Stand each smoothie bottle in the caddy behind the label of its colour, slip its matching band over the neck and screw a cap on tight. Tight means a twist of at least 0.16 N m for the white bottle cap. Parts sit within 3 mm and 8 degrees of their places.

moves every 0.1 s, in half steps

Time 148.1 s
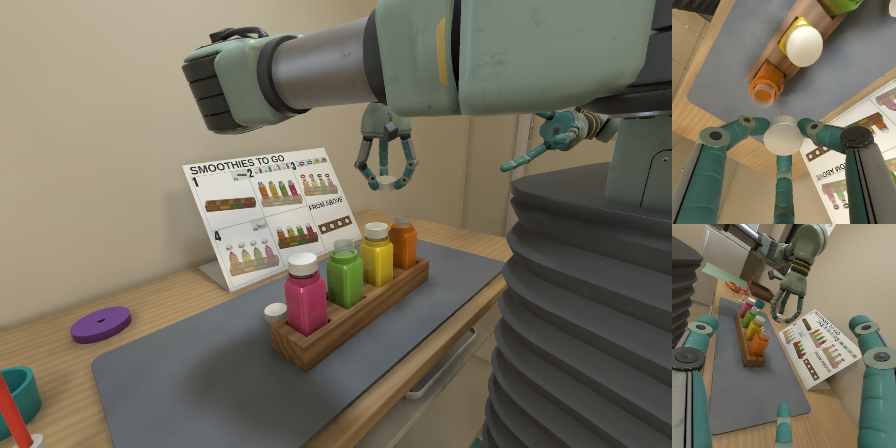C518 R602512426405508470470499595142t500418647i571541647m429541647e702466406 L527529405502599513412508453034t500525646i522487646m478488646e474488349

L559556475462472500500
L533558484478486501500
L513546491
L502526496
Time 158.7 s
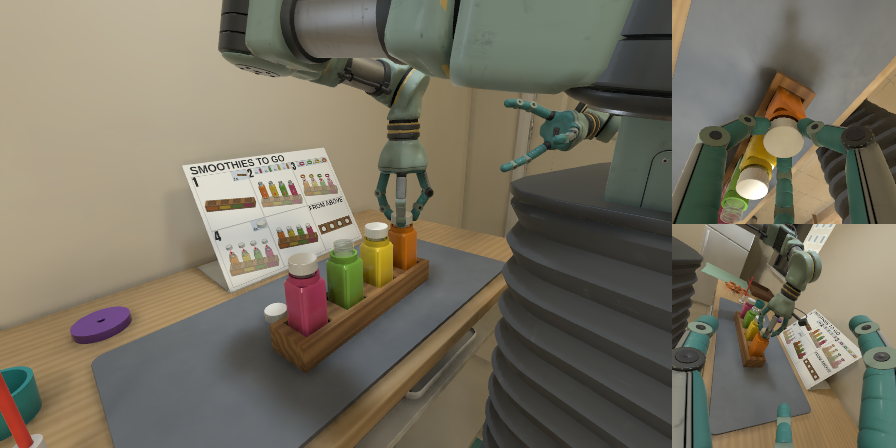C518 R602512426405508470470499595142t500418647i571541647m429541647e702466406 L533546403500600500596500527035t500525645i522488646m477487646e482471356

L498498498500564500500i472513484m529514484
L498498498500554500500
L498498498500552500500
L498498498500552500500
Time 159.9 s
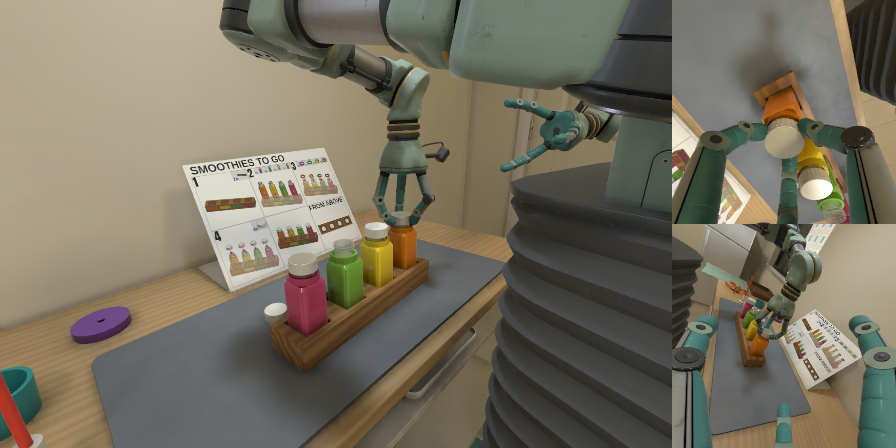C518 R602512426405508470470498595142t500418647i571541647m429541647e702466406 L533546403500600499573500432034t500525645i517482645m474494645e483467356

L498496498502554500500i482525486m536502483
L498496498500554500500i483527485m536499483
L498496498500554500500t499480490i484530484m536497483
L500496500500544500500t499480490i483533483m532493485
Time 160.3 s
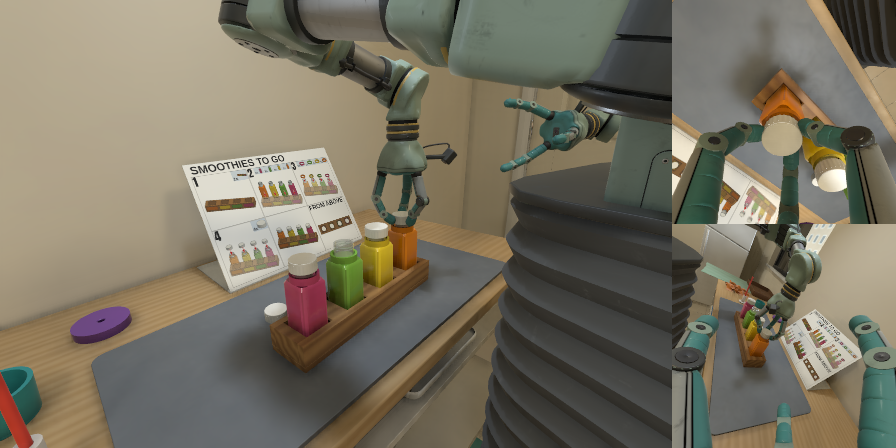C518 R602512426405508470470498595142t500418647i571541647m429541647e702466406 L532546402500600499552500415033t500524645i517479645m478497644e483466356

L500496500502532500500i484534483m531491487
L502496500502524500500t499480490i485537482m531489487
L502496500500522500500t499480491i486539482
L502496500500522500500t499479490m530489488
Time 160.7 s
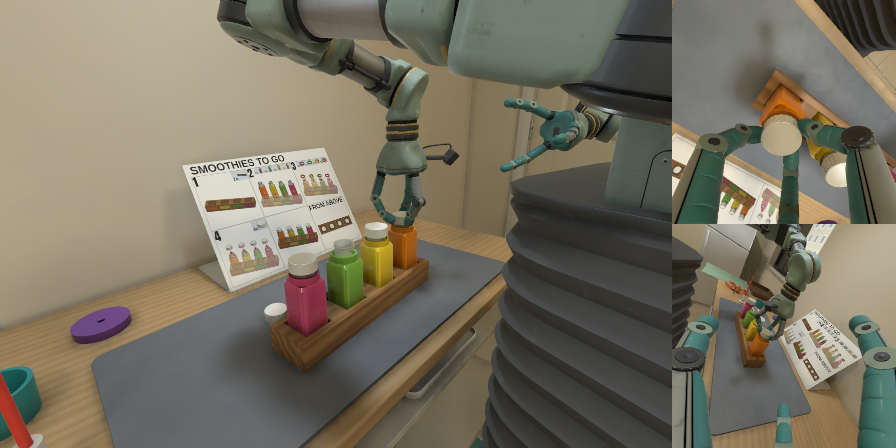C518 R602512426405508470470498595142t500418647i571541647m429541647e702466406 L532546402500600500538500407032t500524645i516478645m479498643e483465356

L500498498500498500500
hold
hold
hold
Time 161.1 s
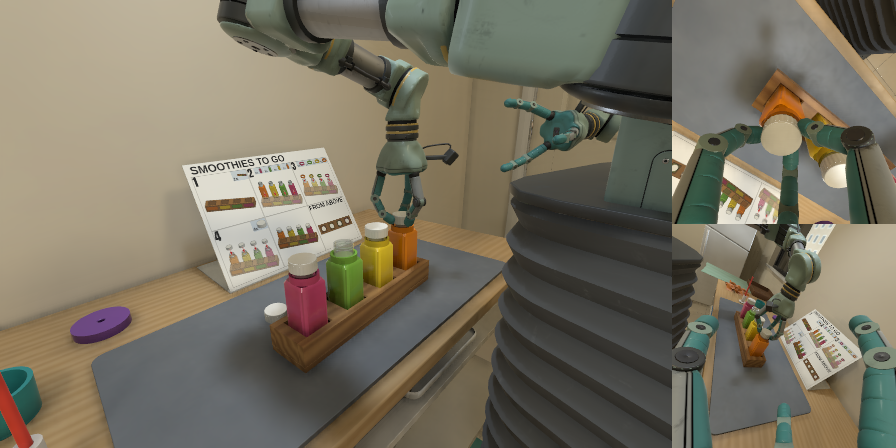C518 R602512426405508470470498595142t500418647i571541647m429541647e702466406 L532546402500600500541500409032t500524645i516478645m479497643e483465356

hold
L500494498t499483492i484531484m524496490
L500490498t500493497i492510496m509498497
Lt500501500i501500500m500499500
Lt500502500i502499500m499498500
Lt500503500i504500500m498497500
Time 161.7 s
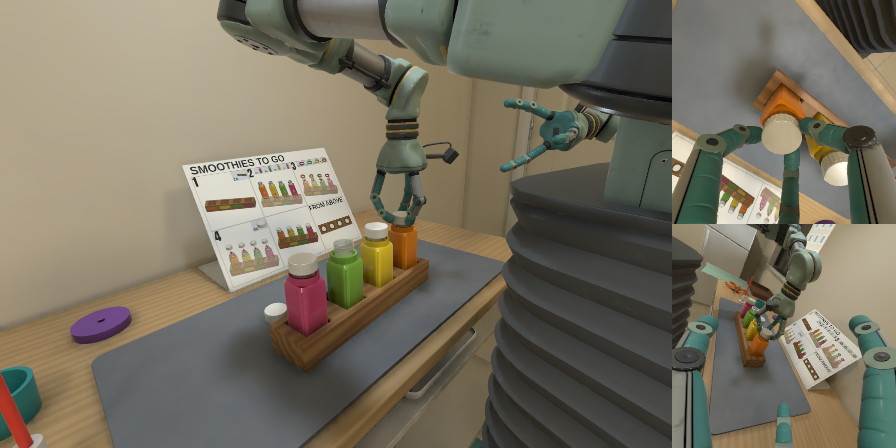C518 R602512426405508470470499595142t500418647i571541647m429541647e702466406 L532545402500600500540500408038t500527646i517476645m477497644e483465356

Lt500503500i504499500m498497500
Lt500510500i511498500m490490501
Li512503501m492488502
Lt500506501i510505501m494489502
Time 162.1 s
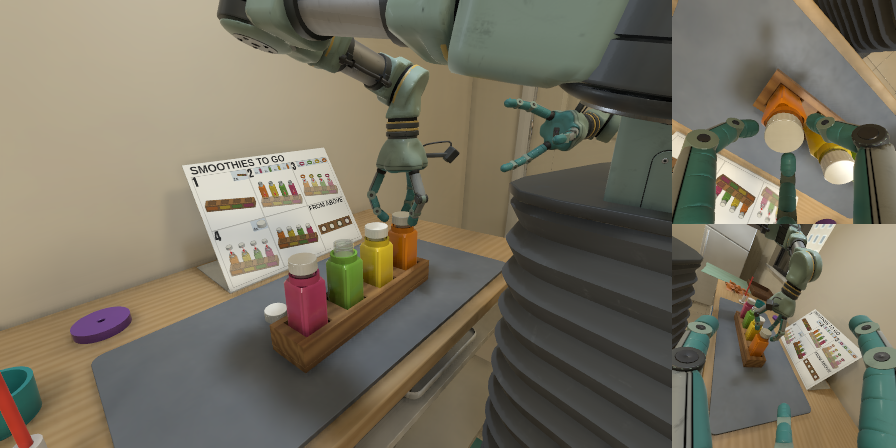C518 R602512426405508470470498595142t500418647i571541647m429541647e702466406 L532545402500600500540500408053t500535646i526476646m470489645e483465356

L498494498
L498474496i502503501m499497501
L494452494504498500500
L479436485512494499500i501501500m500499500
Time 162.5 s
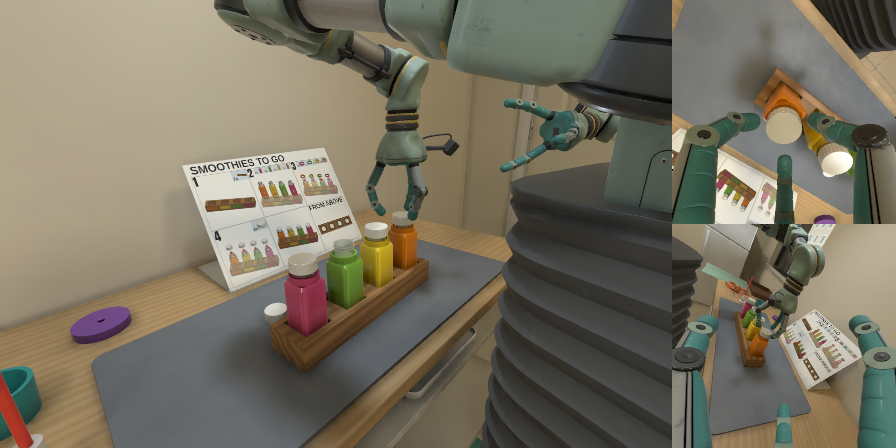C518 R602512426405508470470499595142t500418647i571541647m429541647e702466406 L532542402500600500540500408058t500537647i531481647m468483646e483462355

L455434474524486495500m500499500
L430450462540476494500
L412468453553464491500
L401486447557448489500
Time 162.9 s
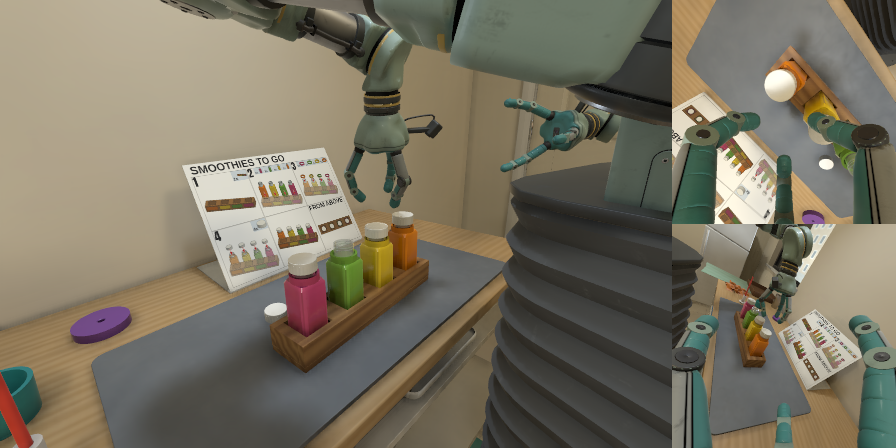C518 R602512426405508470470498595142t500418647i571541647m429541647e702466406 L519532397502597526555521419058t500537647i532481647m468482646e471459338

L395494442553436487500
L389504442535426484500
L385512444519422483500
L383524444509418478500
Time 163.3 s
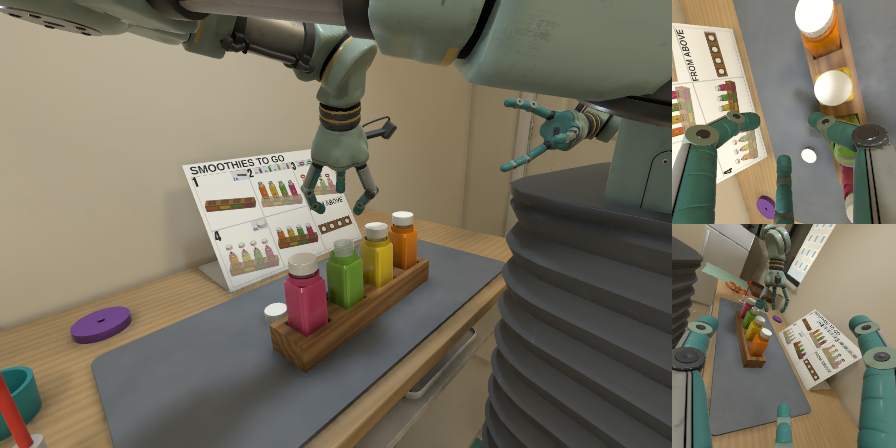C518 R602512426405508470470498595142t500418647i571541647m429541647e702466406 L499533388495589545586527456058t500537647i532481647m468482646e458468311

L385538446505418478500
L391554448501418476500
L400568453495420476500
L416580461479426473500
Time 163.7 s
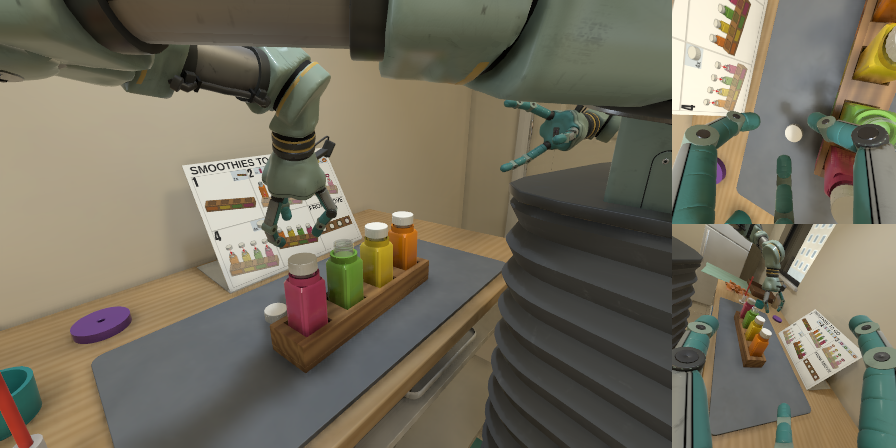C518 R602512426405508470470498595142t500418647i571541647m429541647e702466406 L480543379487591539599513504058t500537647i532481647m468482646e454478296

L433588472464432470500
L451594483452444467500
L466598490449456471500
L480598495459472478500e510528581
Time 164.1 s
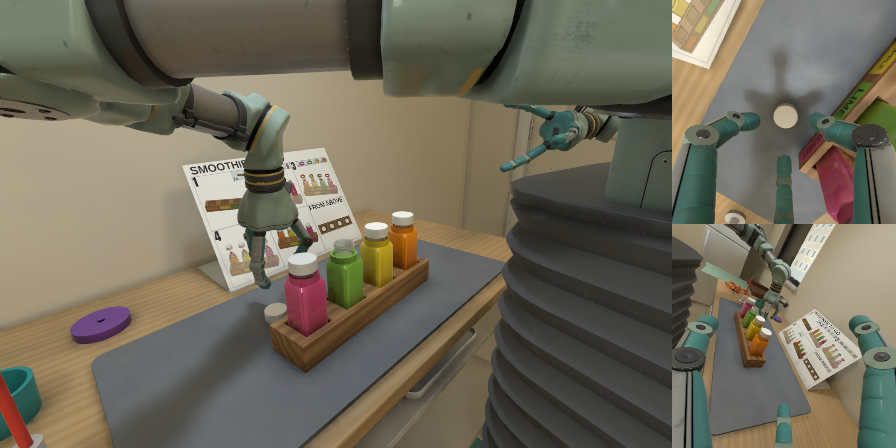C518 R602512426405508470470499595142t500418647i571541647m429541647e702466406 L471561376496600509594500535058t500537647i532481647m468482646e454483303

L490590495473484487500
L496570496
L498546496496496500500
L500522496
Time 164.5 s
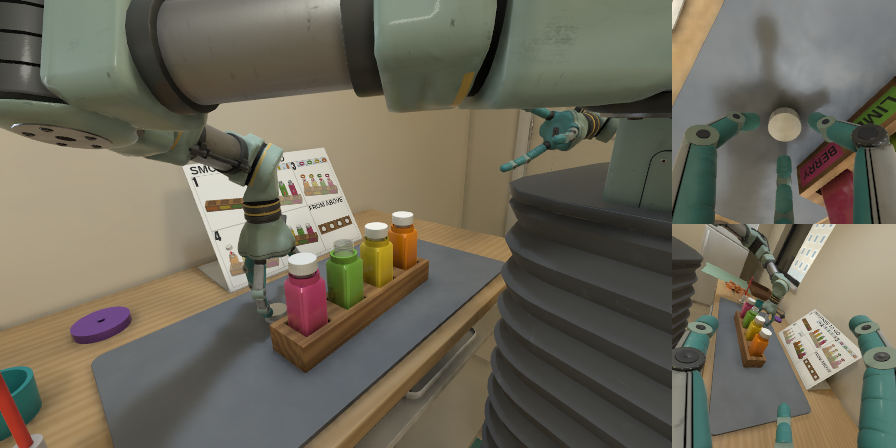C518 R602512426405508470470498595142t500418647i571541647m429541647e702466406 L470572375500600500592500540058t500537647i532481647m468482646e456488311

L500508498
hold
hold
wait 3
L502496498
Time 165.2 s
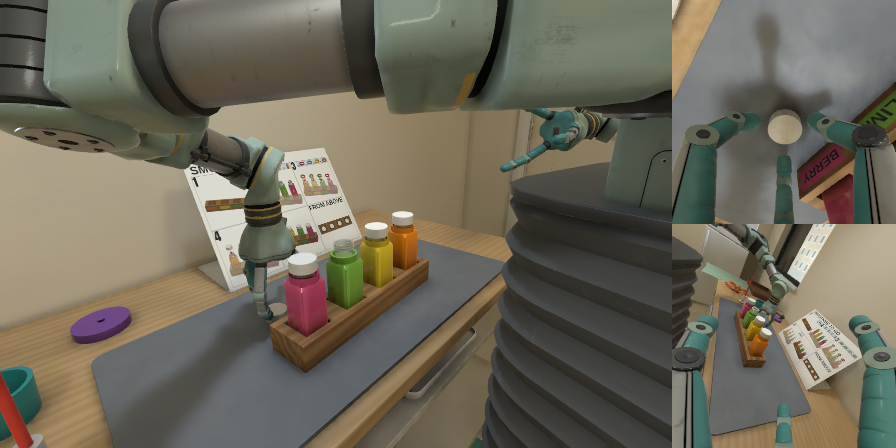C518 R602512426405508470470499595142t500418647i571541647m429541647e702466406 L470574375500600500592500540058t500537647i532481647m468482646e456488311

hold
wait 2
L502502498
L502508498
L502516496
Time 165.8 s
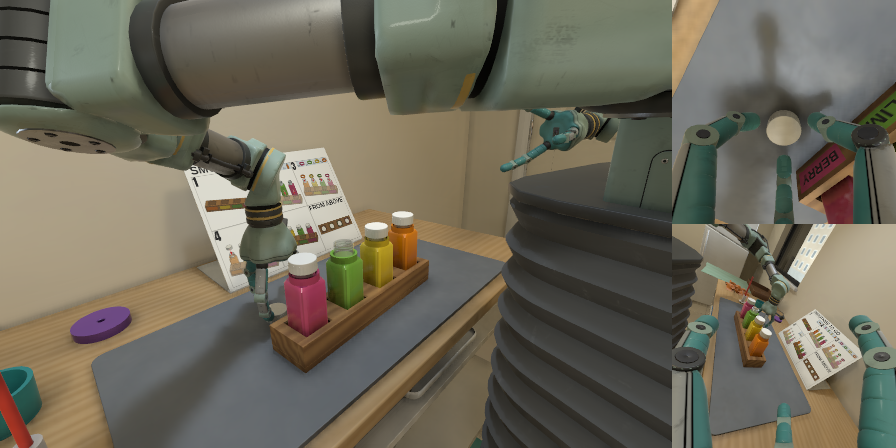C518 R602512426405508470470498595142t500418647i571541647m429541647e702466406 L471575375500600500592500540058t500537647i532481647m468482646e456489311

L502520496500500498500t500496500i497502500m503501500
L500518498t500494498i493504498m507504498
L500512500t500497500i498502500m502501500
L500508498t500491500i493505500m507504500
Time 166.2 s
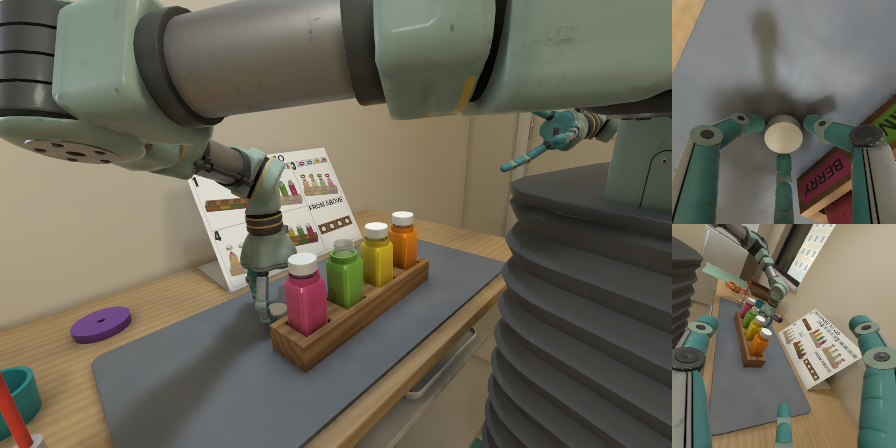C518 R602512426405508470470499595142t500418647i571541647m429541647e702466406 L471578375501600500592499540049t500532646i528484646m472484646e456490312

Lt500490501i491505501m508505501
L500502498t500489500i490505500m509505500
Lt500497499i496502499m503502499
L500500498t500489494i486508492m514508492
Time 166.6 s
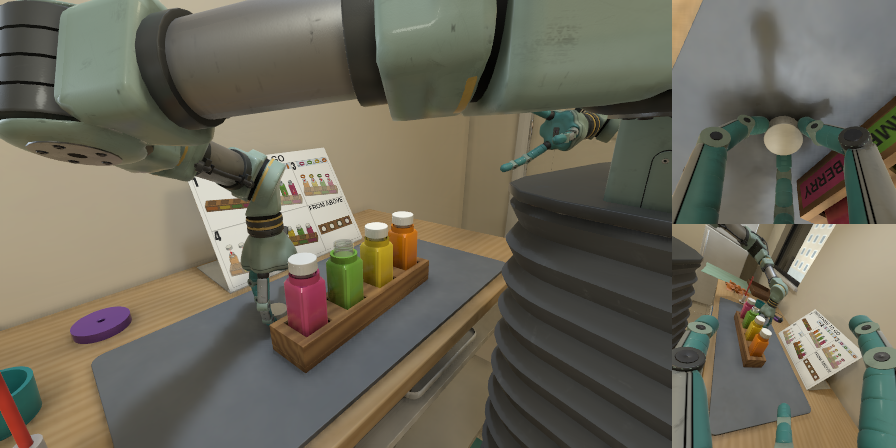C518 R602512426405508470470498595142t500418647i571541647m429541647e702466406 L471578375501600500592499540037t500526647i523486647m476486647e456491312

Lt500481490i476514485m525514485
Lt500478489i473516483m527516484
L500494498m526515485
L502474498
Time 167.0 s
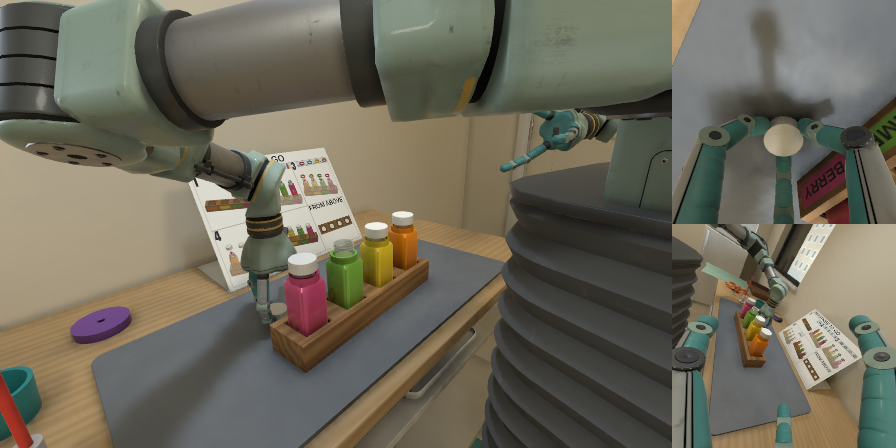C518 R602512426405508470470499595142t500418647i571541647m429541647e702466406 L471578375501600500592499540034t500524646i522488646m478487645e456491312

L502450498504496502500
L502414496512484505500t500480490
L502390494522468507500
L502372492536442510500
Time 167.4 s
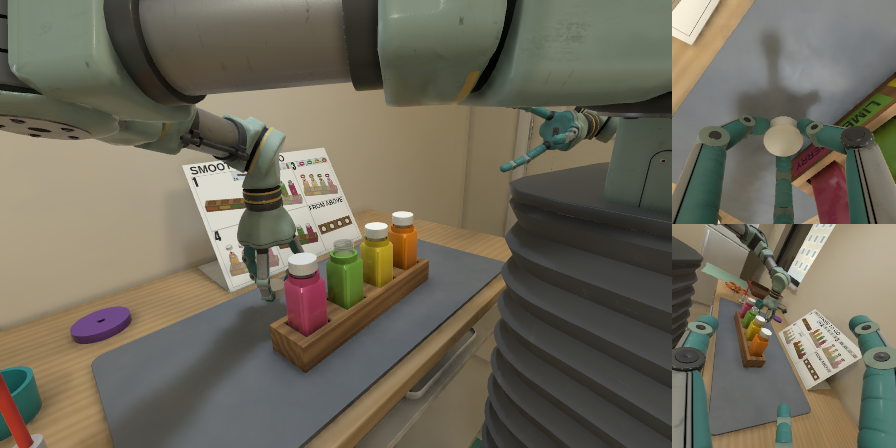C518 R602512426405508470470499595142t500418647i571541647m429541647e702466406 L471564375497600508586498551034t500524645i522488646m478487645e455486306

L502370492548422509500
L502374494554404499500
L502380494553394489500
L502384496545388476500
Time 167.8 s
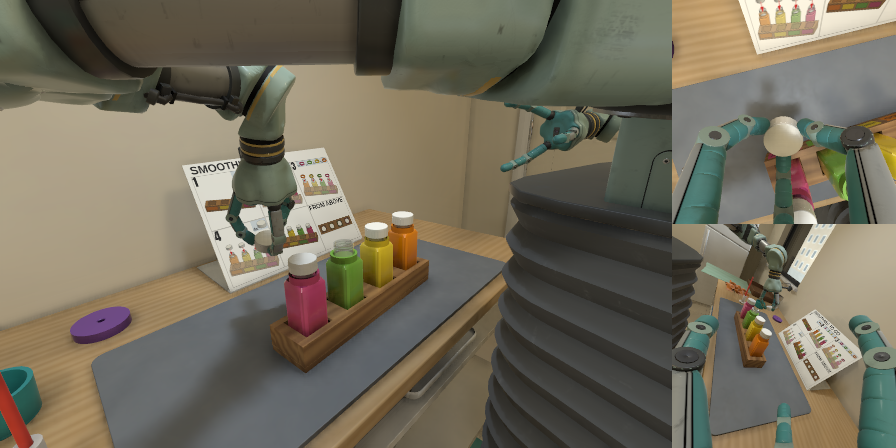C518 R602512426405508470470498595142t500418647i571541647m429541647e702466406 L471544375487594532552479583034t500524645i522488646m478487645e454482291

L502386498536386466500e501478474
L502386498528386457500e502470494
L504386498525386453500e502466504
L510386497523386451500
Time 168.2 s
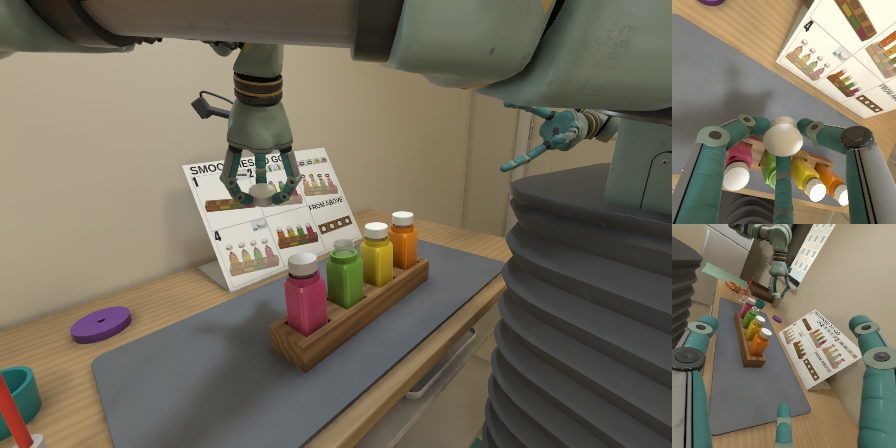C518 R602512426405508470470499595142t500418647i571541647m429541647e702466406 L471521375483590539472457586034t500524645i522488646m478487645e454478287

L520390495521386449500
L540400492521388447500
L563414489519388447500
L585440487517388445500
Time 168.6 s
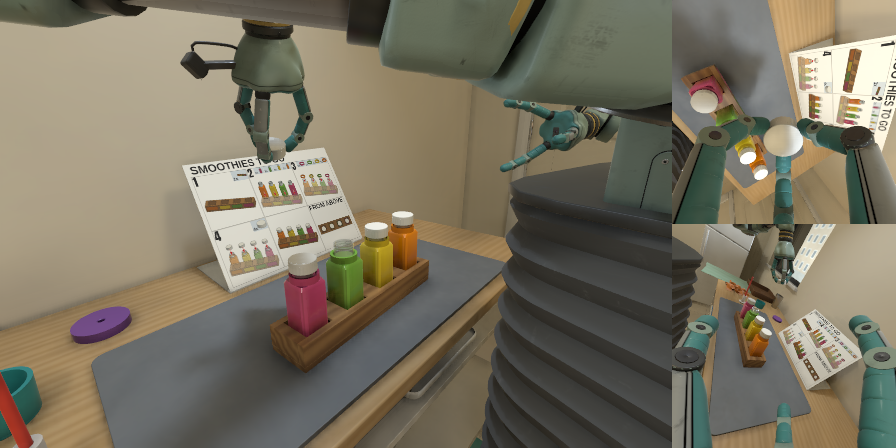C518 R602512426405508470470498595142t500418647i571541647m429541647e702466406 L479504374485591539414468539034t500524645i522488646m478487645e455472291

L599466485515388445500
L601502485507388444500i473514484m525516485
L595530487495390446500e504508574
L579564490481390449500e509520587
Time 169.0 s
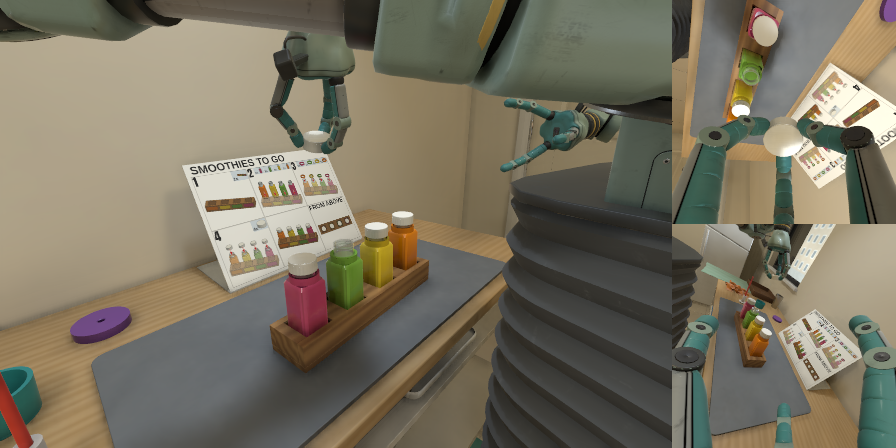C518 R602512426405508470470498595142t500418647i571541647m429541647e702466406 L494504371490593535402496481034t500524645i522487646m478487645e456471302

L560588493468392456500
L536612496460404468500
L518620499459422478500
L504616500469448488500
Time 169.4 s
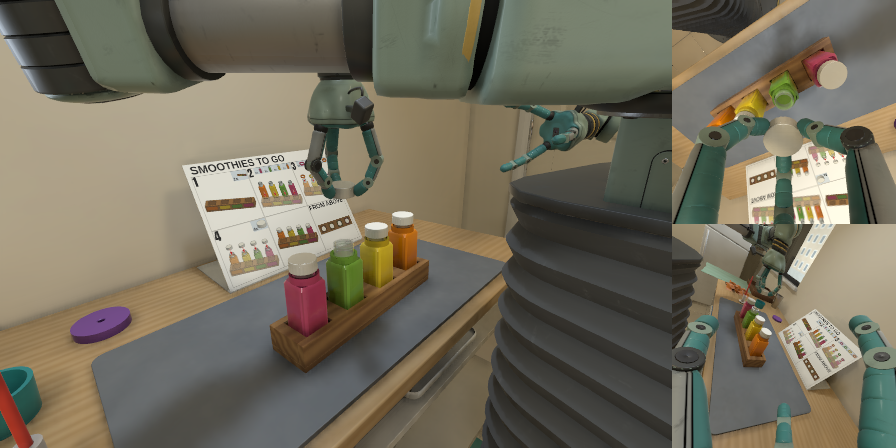C518 R602512426405508470470499595142t500418647i571541647m429541647e702466406 L503525370498600506433503425034t500524645i522487645m478487645e457480315

L500600498480470493500
L500574498
L500550496
L500524498
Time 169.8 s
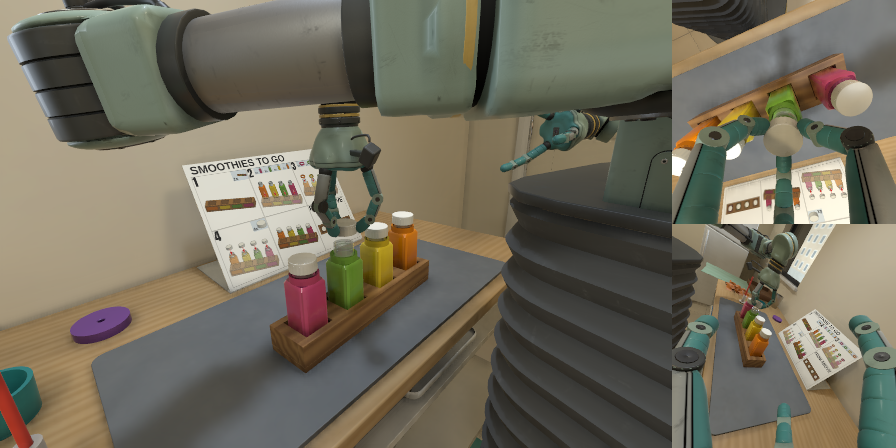C518 R602512426405508470470498595142t500418647i571541647m429541647e702466406 L503538370499600500440499420034t500524645i522487645m478487645e458489318

hold
L500500498
hold
L500498498
hold
L498500498
L498502498
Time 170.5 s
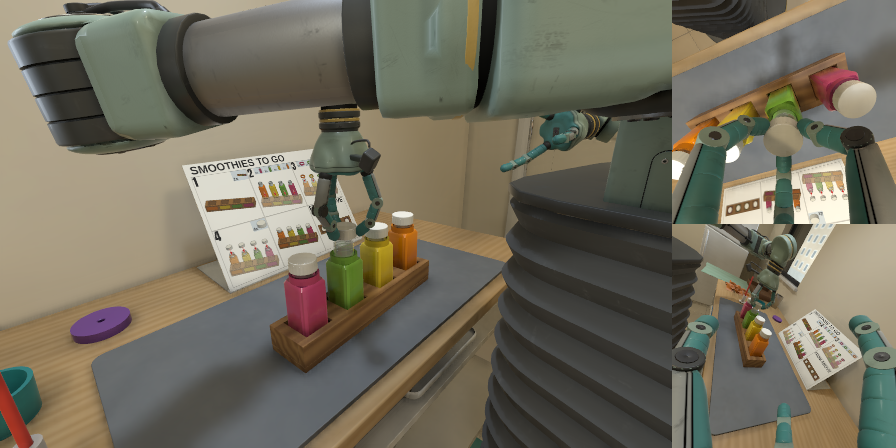C518 R602512426405508470470499595142t500418647i571541647m429541647e702466406 L503539370499600500440500420034t500524645i522487645m478487645e457490318

L496504498
L498504498
L498508498
L498510498
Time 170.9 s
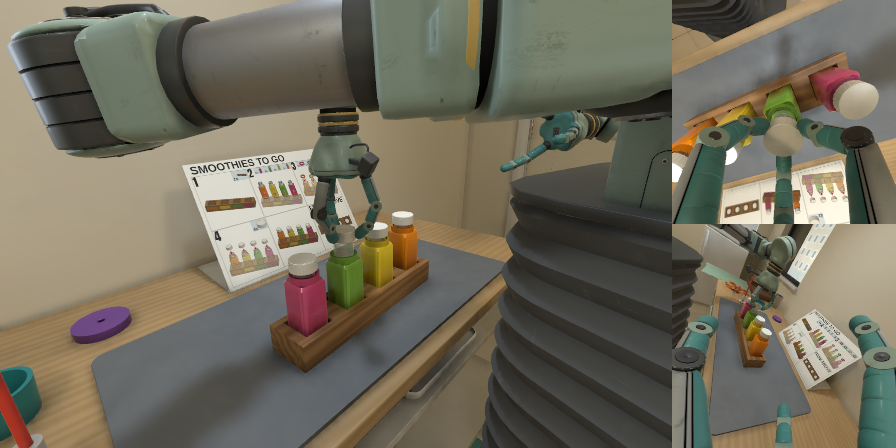C518 R602512426405508470470499595142t500418647i571541647m429541647e702466406 L502541370499600500440500420034t500524645i522487645m478487645e457490317

L500512498
L500510498500498500500
L500510498
L500510498
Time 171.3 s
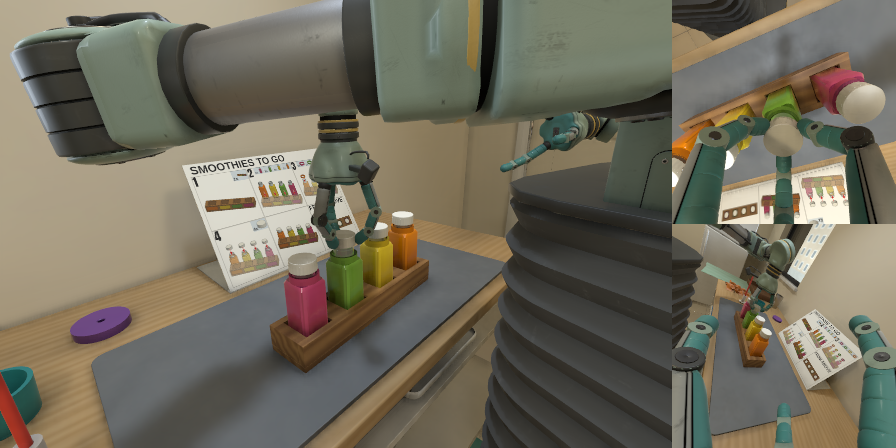C518 R602512426405508470470499595142t500418647i571541647m429541647e702466406 L502543370499600500441500420034t500524645i522487645m478487645e457492317

L500510498
L500508498
hold
hold
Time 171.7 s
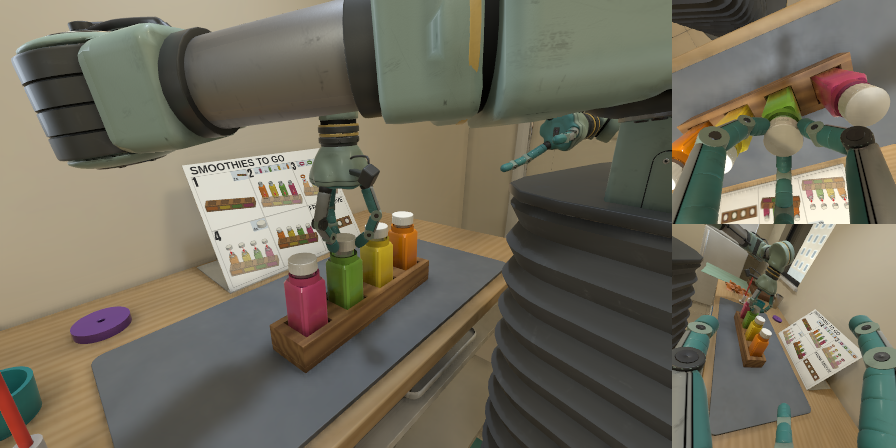C518 R602512426405508470470498595142t500418647i571541647m429541647e702466406 L502544370499600500441500419034t500524645i522487645m478487645e458493317

L500500498500524500500
L500500498500552500500
L500500498500588500500
L500500498500614500500
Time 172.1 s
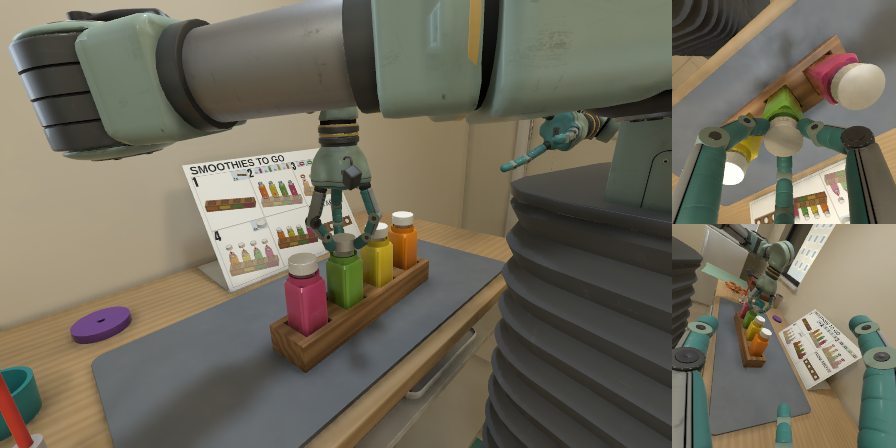C518 R602512426405508470470499595142t500418647i571541647m429541647e702466406 L502544370499600500417499444034t500524645i522487645m477488645e457491317

L500500498500630500500
L500500498498636500500i475516485m526514485
L500500498498638500500
L500500498498638500500
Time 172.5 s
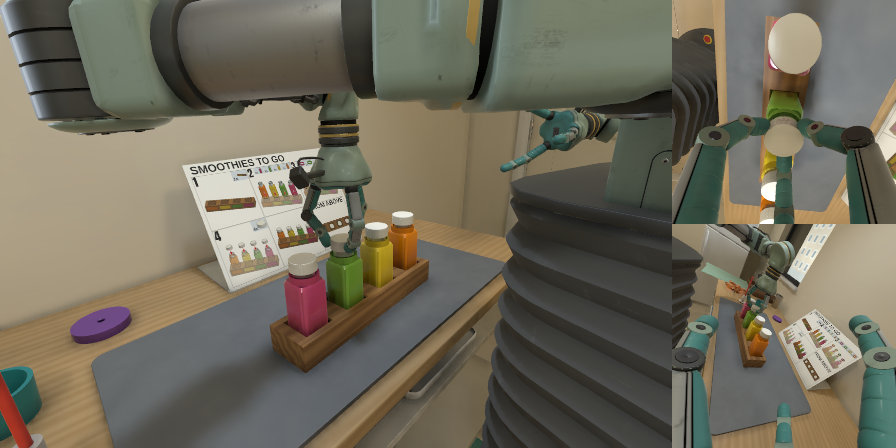C518 R602512426405508470470499595142t500418647i571541647m429541647e702466406 L502544370499600499401499512034t500524645i522488645m478487645e457486317

L500500498500636498500
L500500496500636498500e502466500
L500500496500636500500
L500500496500636500500
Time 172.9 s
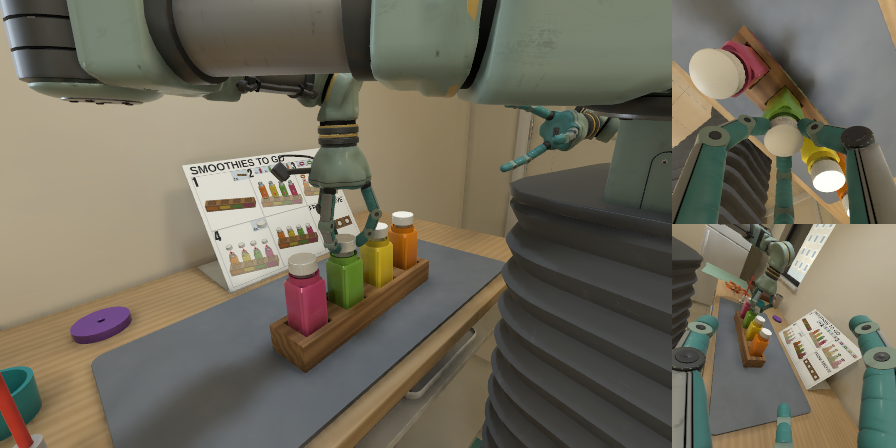C518 R602512426405508470470498595142t500418647i571541647m429541647e702466406 L502544370499600500443500582034t500524645i522488645m478487645e457481317

L500500498500636500500
L500500498498636500500
L498500496498636500500
L498500496498636500500
